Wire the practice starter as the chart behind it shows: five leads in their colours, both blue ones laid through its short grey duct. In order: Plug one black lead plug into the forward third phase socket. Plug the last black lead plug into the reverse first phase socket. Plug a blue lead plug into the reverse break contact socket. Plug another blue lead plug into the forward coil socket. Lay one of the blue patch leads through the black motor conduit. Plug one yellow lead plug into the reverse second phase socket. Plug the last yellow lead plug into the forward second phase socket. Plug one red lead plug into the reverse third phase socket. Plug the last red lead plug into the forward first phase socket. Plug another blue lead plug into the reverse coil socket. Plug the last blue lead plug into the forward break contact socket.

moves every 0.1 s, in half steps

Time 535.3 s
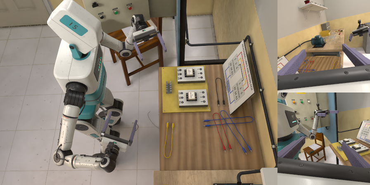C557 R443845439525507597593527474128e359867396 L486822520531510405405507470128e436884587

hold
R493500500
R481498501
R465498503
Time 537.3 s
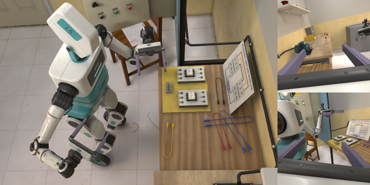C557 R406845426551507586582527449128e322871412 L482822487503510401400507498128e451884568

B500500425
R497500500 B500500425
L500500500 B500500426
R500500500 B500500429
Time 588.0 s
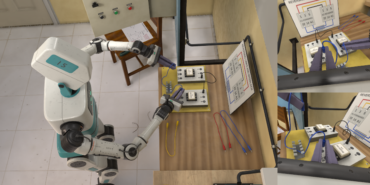C557 R526903513549533581585501448011e447870400 L515878540581554479475500403011e392863580

L485414489500474500500
L498418487498476501500
L515434487498480501500
L532456489500486500500
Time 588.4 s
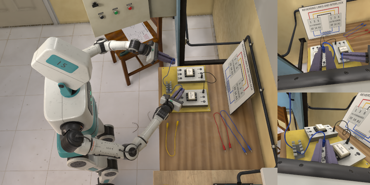C557 R526903513549533581585501448011e447870400 L516862538584554493492500400011e401861577

L550480493500492500500
L561502495
L565516497
L563524498500500497500
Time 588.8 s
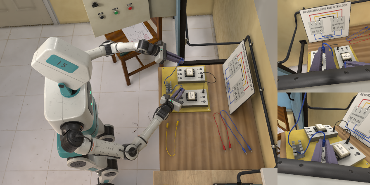C557 R526903513549533581585501448011e447871400 L529863537583555495494499400011e412860570

L556526499
L548526497
L533518498
L519510499
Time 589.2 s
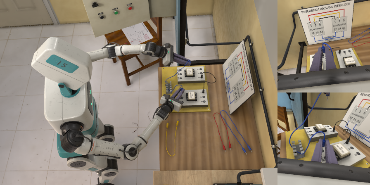C557 R526903513549533581585501448011e447871400 L538868537584554495494500400011e417861565

L508504501
hold
hold
hold
L502498496
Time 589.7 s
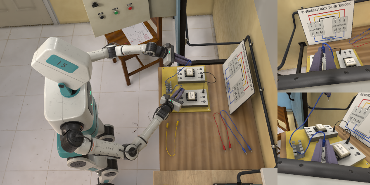C557 R526903513549533581585501448011e447870400 L539868537584554495494500400011e417861564

L507494492
L513488488
L519482481
L523478478
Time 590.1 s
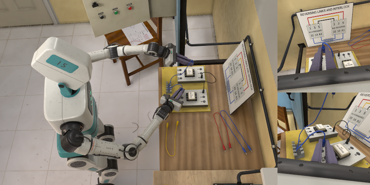C557 R526903513549533581585501448011e447870400 L543865534584554495494500400011e421859562

L530480476
L535488480
L535500484
L538512487
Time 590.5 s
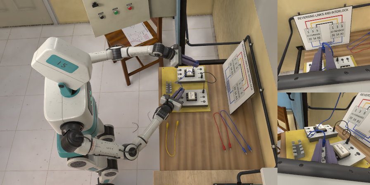C557 R526903513549533581585501448011e447870400 L550864529584554495494500400011e427856556

L540518491
L539518492
L532516494
L521512495
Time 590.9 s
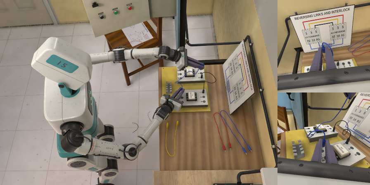C557 R526903513549533581585501448011e447871400 L558868528584554495494500400011e432854550

L512506496
L507502500
hold
hold
hold
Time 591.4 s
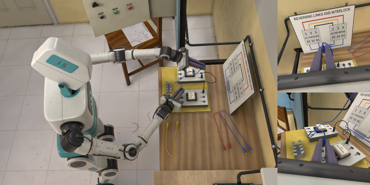C557 R526903513549533581585501448011e447870400 L559868528584554495494500400011e433853548

R498494497498500501500 L489502505504502502500
R495484489494500502500 L476504515509506506500
R489468478490500503500 L457504529518514514500
R486454468486498501500 L438506540526520518500
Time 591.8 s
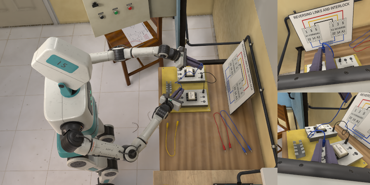C557 R524899510548537579585499448011e446871397 L554869531581559495489507401011e431853553

R483446456478498501500 L422506549534526522500
R477444448474498502500 L412510556539530526500
R471452440468498504500 L409508562542530527500
R466462433461496504500 L407508563542530527500
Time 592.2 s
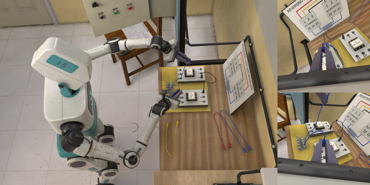C557 R520888499547552571586490450011e449865388 L536870543568573498465530411011e423849566

R463472428455496506500 L411508565540530528500
R461482427452496505500 L417512570541530529500
R464494430452496505500 L431518575540530528500
R466502436456496507500 L445524580542530527500
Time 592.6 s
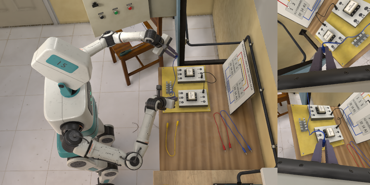C557 R512883483545574550587476458011e455854382 L518873558553585509440544434011e416843576

R469510444460496507500 L455532585542528527500
R471518450462496506500 L465534588542528527500
R472518451462496503500 L469534590542530527500
R473516453462498503500 L472534590540530525500
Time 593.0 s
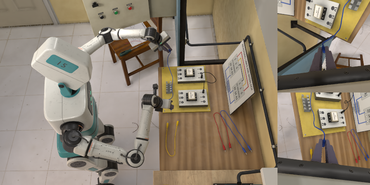C557 R506886471542587527589467468011e457847383 L509881577539589526418546465011e413839579

R475516452464498504500 L472532587538528524500
R476518453468498504500 L475532580537526523500
R482520459475498503500 L481530569530520518500
R490522465482498503500 L490532554520514510500
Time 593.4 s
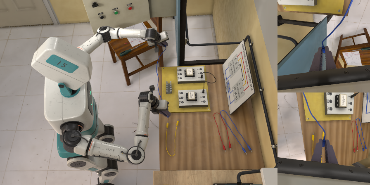C557 R501890461540592507590462478011e459844384 L503888594530585542407536493011e410839581

R497530475491500501500 L499536536509508506500
R503540483 L504542519504502502500
R507552490498500501500 L508550507
R511558495 L510556503
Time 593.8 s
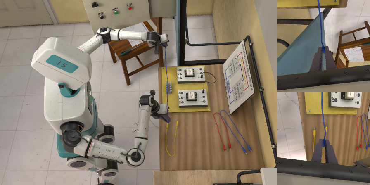C557 R501898456539592502590462480011e457846382 L503897600529584545406534498011e410842581

R509554499 L511554502
R506548498 L508548501
R506534498 L506534501
R504520499 L503520500
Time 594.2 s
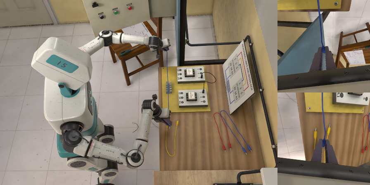C557 R503909456539592502591462480011e456851382 L505907600529584545406534498011e411845578

R502508499 L500508500
L500502500
R500500500
hold
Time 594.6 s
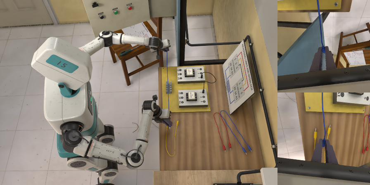C557 R503910456539592502590462480011e456851382 L505909600529584545406534498011e411846578

R500500500
hold
L503498500
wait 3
R500504500 L500504500
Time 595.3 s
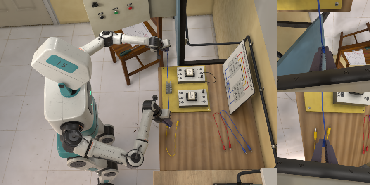C557 R503910456539592502591462480011e456851382 L506908600529584545406534498011e411846578

R502510499 L500510500
R502518499 L501518502
R500524500 L501526502
R500528500500500497500 L501532502
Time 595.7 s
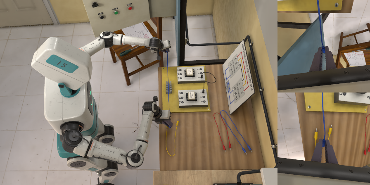C557 R503914456539592502591463480011e455853383 L506912600529584545406534498011e412847577

R502530499 L501534502501502502500
R502528499 L501530502
R503520500500498500500 L503522500502502499500
R508510504500492500500 L506512495502506499500
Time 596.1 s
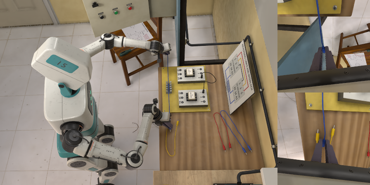C557 R504919456540592503590461481011e454855383 L506918600530584545406534499011e413849576

R513504511500486500500 L512504489500514500500
R519500516500480500500 L519500481500520500500
R524500520500476500500 L522500479500524500500
R523500521502476499500 L523500478499526498500
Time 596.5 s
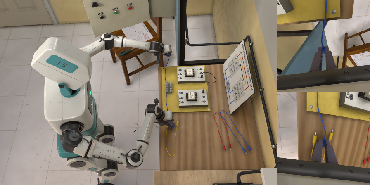C557 R508920459539592508592462494011e455854384 L510919597536584541407534512011e412849576

R519500519502478499500 L520500480497522500500
R512498513500484500500 L515500487500516500500
R509498509500490500500 L509500491500510500500
R504500505 L504500495
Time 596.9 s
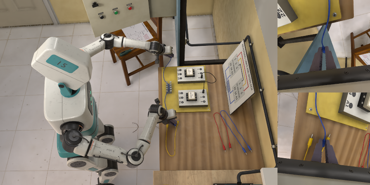C557 R511920462538592513592461505011e456853385 L514919594541584536409534524011e412849576

R501500502
hold
hold
hold
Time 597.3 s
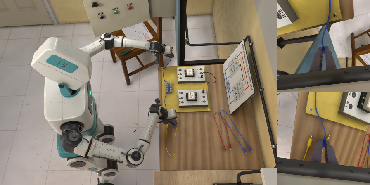C557 R511920463538592514592461506011e456853385 L514919594541584536409534524011e412849576

R500500497500502500500 L500500503500498500500
R500500493500506500500 L499500506500494500500
R499500488500514500500 L501500512500486500500
R499500486500520500500 L500498517500480500500
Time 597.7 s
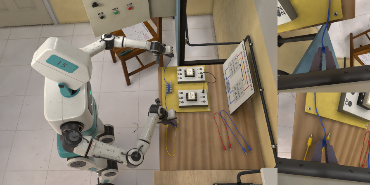C557 R511920461538592511592461500011e455853384 L514919595539584538408534519011e414849575

R499496486503522500500 L500496517499476498500
R501490487506522501500 L501490512494474495500
R505480496513520498500 L504476502485476489500
R510470510521516495500 L507466490475478483500
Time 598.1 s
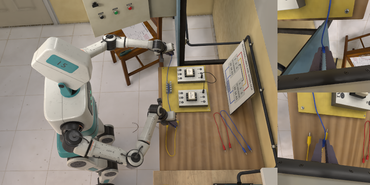C557 R511918459540591510591462483011e455854383 L514916597535585539408538500011e416849573

R517462523530512493500 L512460476466480478500e479500518
R523458535537508493500 L517460465458480473500
R526464543540506493500 L520468456453480473500
R527470547541504492500 L523474451451482474500
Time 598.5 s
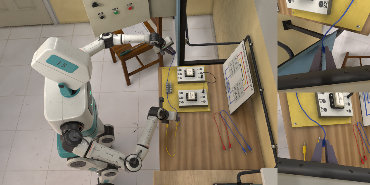C557 R516909466546584530587464467011e453855378 L517908590547586520419551472011e411849577

R527474547541504492500 L525478450451482477500
R527478550541504495500 L524480448449482478500
R527480554542502497500 L523482443449484481500
R525480558542502497500 L521486440447484485500
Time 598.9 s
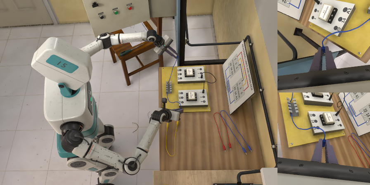C557 R522904478549569553585474455011e450861377 L523904578560580495433547442011e407852578

R522482561540502498500 L519488434446486487500
R518484566539500499500 L517488431447486489500
R517486567536500498500 L513490429451488491500
R511490566532500499500 L508492430456492495500
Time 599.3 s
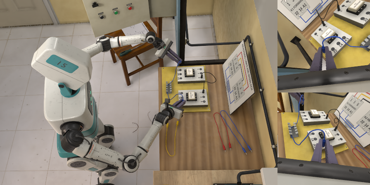C557 R526900492550551571585488449011e448866384 L527901563569567473444524421011e406857576

R507492567527500500500 L504494430463494497500
R504496566523500501500 L499498431470496497500
R499504560517498500500 L495504439477498499500
R497510550513498501500 L494510448483498500500
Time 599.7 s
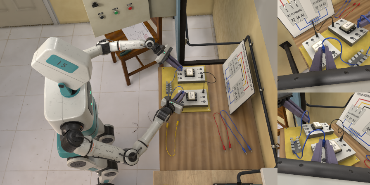C557 R527900506549538579585498448011e448869394 L527901549571558460448506415011e404863574

R497514537508500501500e501498529 L493514460487498499500
R494516526 L493518473492500499500
R495512516503500500500 L495514486
R496510508 L497508492498500501500
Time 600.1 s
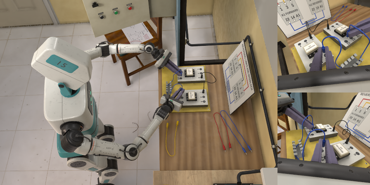C557 R526903513548534581586501448011e448869399 L526904542572555457448500414011e402866573

L499504496
hold
hold
hold
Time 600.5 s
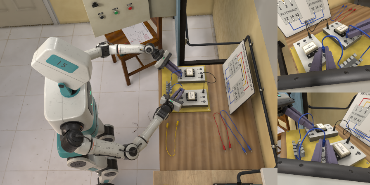C557 R525903513548534581586501448011e447869399 L526904542571555457448500414011e402866573

R500500500
hold
hold
hold
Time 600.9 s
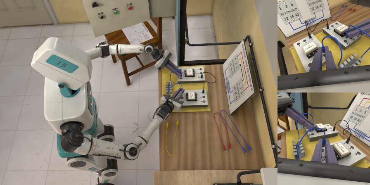C557 R525903513548534581586501448011e447869399 L526904542571555457448500414011e402866573

hold
hold
R501502502 L500502500
R501506502502500499500 L500506500499500498500
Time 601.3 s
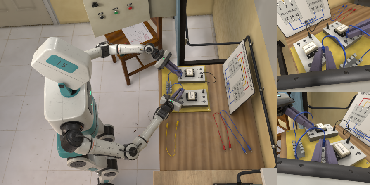C557 R526904513548534581586501448011e448869400 L526904542572555457448500414011e402866573

R498510501503498498500 L499510498
R498514501 L499514498499500498500
R502514499 L500516500
R501514502 L500516500
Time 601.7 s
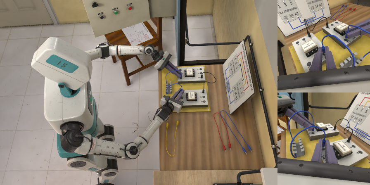C557 R525906513548532582586501449011e448868400 L526907542572554456448500414011e402867572

R502512499 L500512500
R500512500 L500510500
L500510500
R500508500
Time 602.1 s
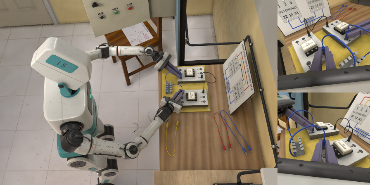C557 R526907513548532582586501449011e448868400 L526908542572553456448500414011e402868571

hold
hold
L498512501
L497520502
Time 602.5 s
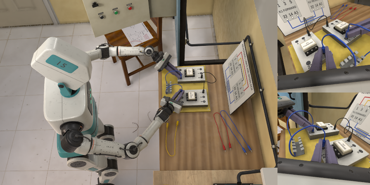C557 R525907513548532582586501449011e448868400 L526909542573553456448500414011e402868571

L495528504500500500500
L494536505
L495534504
L495530504
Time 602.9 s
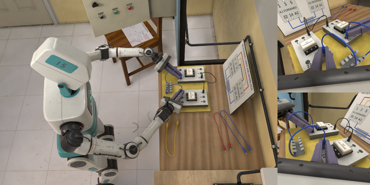C557 R525907513548531582586501449011e448868400 L525911542574550455448500414011e401870570

hold
R501510502
R500516500 L497522502
R499524498e497504502 L498514501
R498532497498500501500e489514505 L500506500
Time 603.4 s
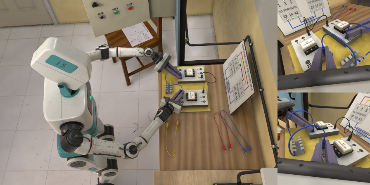C557 R525909513549531582586501449011e448869401 L526911542574551456448500414011e401870570

R496536495e481524509 L500498500
R496538495e483522510 L500496500
R496538495e488514511
R498532497495498504500e494506509
